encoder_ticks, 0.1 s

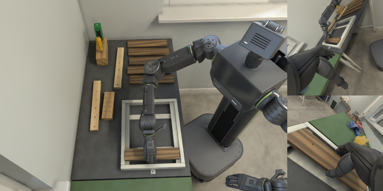R joints 62 27 -77 85 72 -51 -5, 540 2 817, -5 2 -100, 49 87 0, 54, tips 13 6 105, 18 73 105, 4 73 105, -10 73 102, -22 71 91. L joints 115 108 -112 128 109 -67 -43, 331 342 956, 0 -1 -100, -50 87 -1, 81, tips 13 10 103, 18 -89 104, 3 -90 105, -11 -90 102, -24 -88 86. Torso joints 685. Base. Camera 792 322 1993, -28 -46 -84, -85 53 0
2758,2350,1168,3018,2866,1467,1988,54,13,6,105,18,73,105,4,73,105,-10,73,102,-22,71,91,3353,3279,774,3507,3293,1284,1564,81,13,10,103,18,-89,104,3,-90,105,-11,-90,102,-24,-88,86,685,0,0,2048

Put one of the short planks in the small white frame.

2757,2348,1168,3013,2865,1468,1985,40,13,14,105,18,69,105,4,71,105,-10,72,102,-23,70,92,3353,3277,774,3506,3293,1284,1565,81,13,10,103,18,-89,104,3,-90,105,-11,-90,102,-24,-88,86,685,0,0,2048
